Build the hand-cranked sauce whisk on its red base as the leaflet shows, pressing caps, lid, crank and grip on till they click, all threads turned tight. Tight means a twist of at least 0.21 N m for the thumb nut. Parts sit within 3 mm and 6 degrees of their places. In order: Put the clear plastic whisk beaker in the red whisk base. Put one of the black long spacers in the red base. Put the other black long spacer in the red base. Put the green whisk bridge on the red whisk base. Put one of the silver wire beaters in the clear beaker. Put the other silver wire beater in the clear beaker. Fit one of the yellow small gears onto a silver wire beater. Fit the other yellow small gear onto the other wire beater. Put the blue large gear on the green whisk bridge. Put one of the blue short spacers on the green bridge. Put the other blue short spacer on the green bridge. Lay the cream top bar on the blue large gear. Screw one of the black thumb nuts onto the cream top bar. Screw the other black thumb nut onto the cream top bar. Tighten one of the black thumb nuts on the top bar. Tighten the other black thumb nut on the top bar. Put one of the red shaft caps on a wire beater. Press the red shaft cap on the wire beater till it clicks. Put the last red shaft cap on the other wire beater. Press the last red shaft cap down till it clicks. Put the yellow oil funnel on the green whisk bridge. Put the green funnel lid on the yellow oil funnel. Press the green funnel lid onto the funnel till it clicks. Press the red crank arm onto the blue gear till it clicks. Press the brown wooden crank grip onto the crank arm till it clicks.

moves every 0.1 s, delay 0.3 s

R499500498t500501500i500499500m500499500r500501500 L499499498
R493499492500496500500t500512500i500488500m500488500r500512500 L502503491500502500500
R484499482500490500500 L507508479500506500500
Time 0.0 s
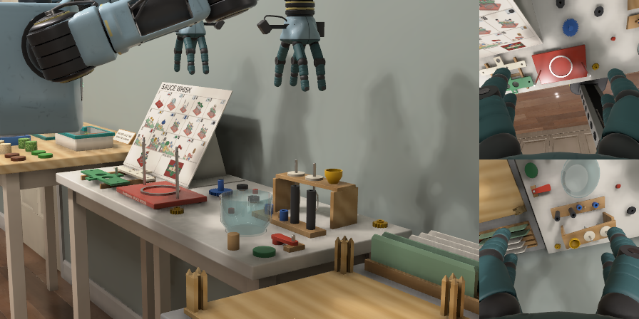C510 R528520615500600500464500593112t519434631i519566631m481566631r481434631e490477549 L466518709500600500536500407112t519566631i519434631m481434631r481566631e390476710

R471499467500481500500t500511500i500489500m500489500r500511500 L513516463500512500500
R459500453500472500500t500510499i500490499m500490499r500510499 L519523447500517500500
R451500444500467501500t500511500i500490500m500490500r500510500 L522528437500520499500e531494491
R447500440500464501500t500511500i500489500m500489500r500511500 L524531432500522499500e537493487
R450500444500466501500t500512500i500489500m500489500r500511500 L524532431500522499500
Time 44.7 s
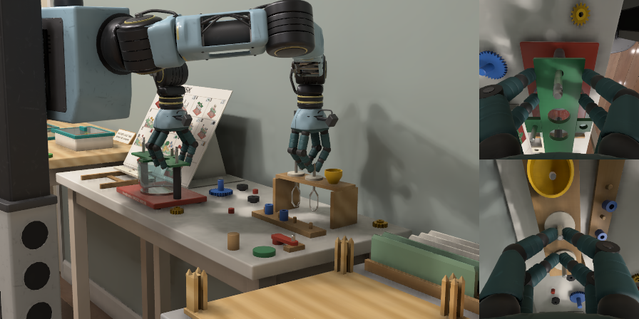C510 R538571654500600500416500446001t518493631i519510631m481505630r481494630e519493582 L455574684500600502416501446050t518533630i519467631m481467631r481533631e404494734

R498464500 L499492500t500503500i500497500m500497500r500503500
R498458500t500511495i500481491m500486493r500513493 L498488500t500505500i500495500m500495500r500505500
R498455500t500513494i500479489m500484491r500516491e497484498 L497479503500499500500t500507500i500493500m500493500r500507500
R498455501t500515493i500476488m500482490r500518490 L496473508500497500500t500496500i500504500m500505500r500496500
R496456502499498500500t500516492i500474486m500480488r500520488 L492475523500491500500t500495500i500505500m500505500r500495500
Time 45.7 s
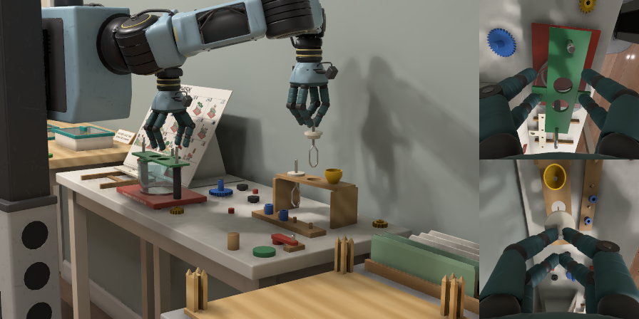C510 R535542655500600500419501442000t518493631i519510631m481505630r481495630e517484581 L452562696500600501426501433050t518533631i519466631m481467631r481534631e391488739

R429498533500468501500e498487537 L477488574501471500500t500499500i500501500m500501500r500499500e453499505
R428499534500467501500 L478490572500472500500t500493499i500511498m500510498r500490498e458501502
R427499534500467501500 L480492565501475500500t500502501i500498501m500498501r500502501e470502500
R427499535500467501500 L483496554501479501500
R427499535500468501500 L489503535501486501500
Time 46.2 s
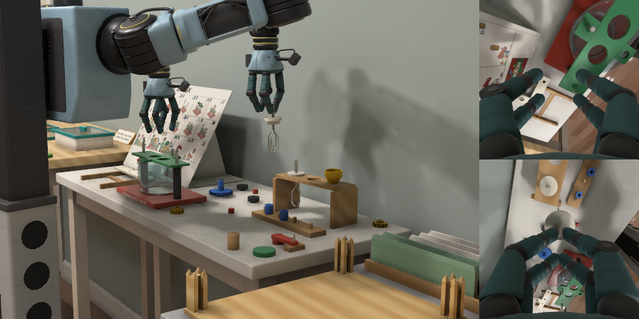C510 R506538669501600500452500412000t518493631i519510631m481505630r481495630e517478593 L442557728501600500461500408037t518527631i519473630m481473630r481527630e368489743

R427499534500468501500 L494510519
R427499534501467501500 L498510507501497500500
R427499534501467501500
R427499534501467501500e465499557 L500501499
R428499533501468501500
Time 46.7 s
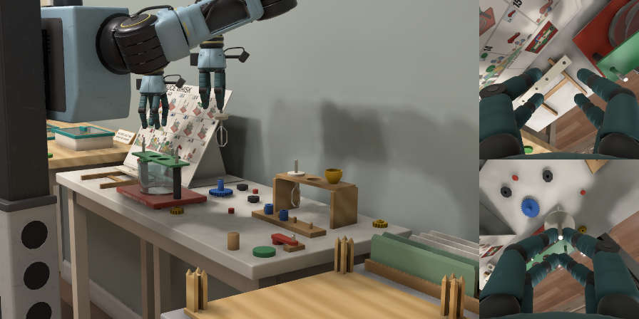C510 R474538685501600499500499400000t518493631i519510631m481505630r481495630e510475618 L437559744500600500480500402041t518529631i519472631m481472631r481529631e362490743

R433499531501471501500
R442500527501474501500
R459506518501482501500
R476515510501489501500
R490529504501495501500
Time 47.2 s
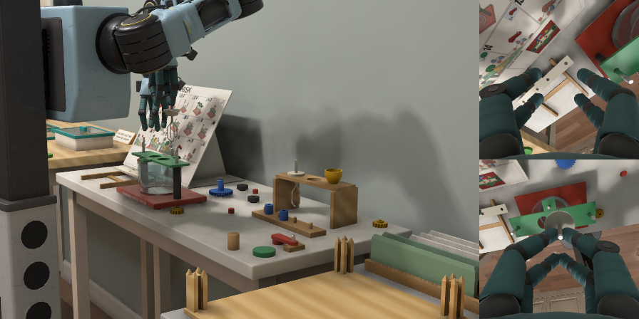C510 R444537699501600499546499411000t518493631i519510631m481505630r481495630e492476641 L437559744500600500481500402041t518529631i519472631m481471631r481529631e362490743

R497540501
R499546499
R499546499
R500538499
R500527498
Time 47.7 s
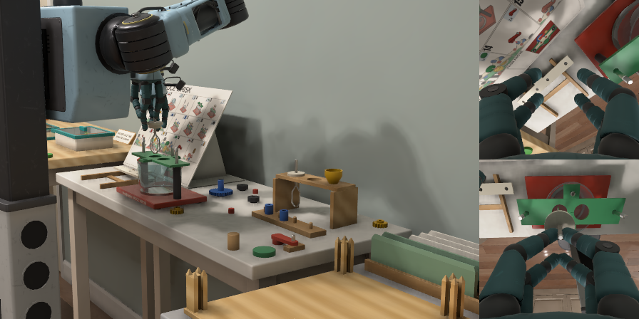C510 R438550702500600499554499416000t518493631i519510631m481505630r481495630e488482646 L437559744500600500481500402041t518529631i519472631m481471631r481529631e362490743

R500514498
Rt500513494i500477488m500483490r500517491
Rt500509496i500484492m500490494r500510495
Rt500507497i500486493m500492496r500508496
hold
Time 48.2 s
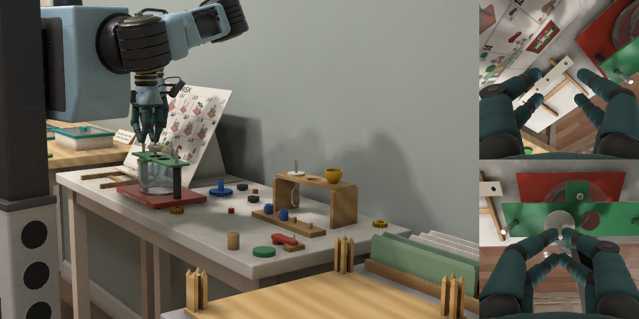C510 R438562702500600500554500416000t518493631i519510631m481505630r481495630e488487648 L437559744500600500481500402041t518529631i519472631m481471631r481529631e362490743

hold
Ri500486494
R501499498 L500499497
L501499497
L501499497
hold
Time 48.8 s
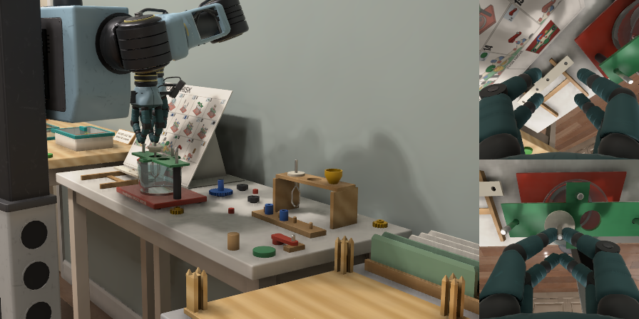C510 R438562702500600500554500416001t518492631i519510631m481506630r481494630e488487648 L437559744500600500481500402041t518529631i519472631m481471631r481529631e362490743

hold
hold
R499504498
R499509497
R499511497500500499500
R500509498
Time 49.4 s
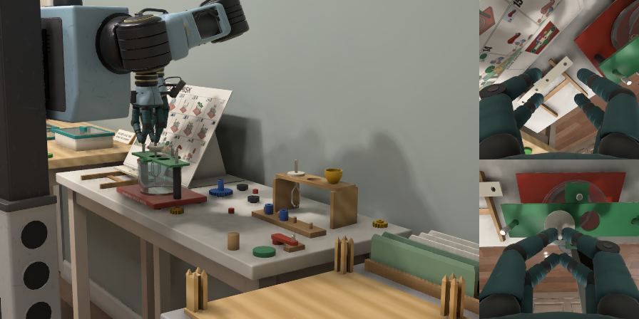C510 R438562702500600500554500416001t518492631i519510631m481506630r481494630e488488648 L438559744500600500481500402041t518529631i519472631m481471631r481529631e362490743

R500508499
R500507498
R500505498
hold
hold
